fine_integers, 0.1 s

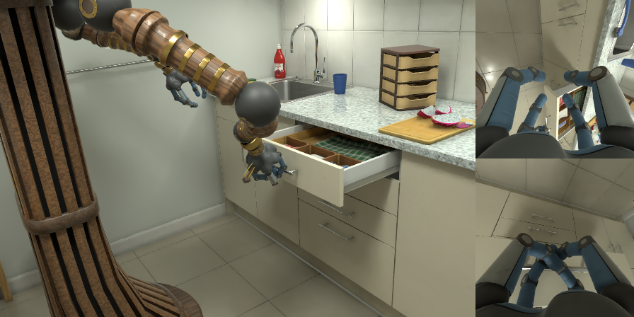R 633 -145 770, 52 17 -84, 34 86 39, 0, tips 0 3 132, -1 6 151, -13 4 151, 4 -9 153. L 580 358 1019, 57 0 -82, 58 71 41, 57, tips 0 39 179, 38 0 179, 0 -39 179, -38 0 179. Base. Camera -214 -1323 1413, 47 81 -35, 84 -53 -8
63286,-14506,77045,6025,25484,4112,0,0,294,13168,-92,589,15137,-1300,433,15141,368,-915,15325,58009,35804,101917,9741,23683,3110,5747,0,3854,17864,3807,6,17881,4,-3853,17874,-3781,15,17896,0,0,0

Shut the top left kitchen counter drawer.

65388,-14589,76971,6108,25513,4079,1556,0,-967,15739,1408,-311,2637,-1700,3433,2141,-1233,-523,2424,58029,35782,101891,9738,23679,3104,5737,0,3864,17863,3771,6,17880,4,-3864,17870,-3778,15,17895,-21,15,1
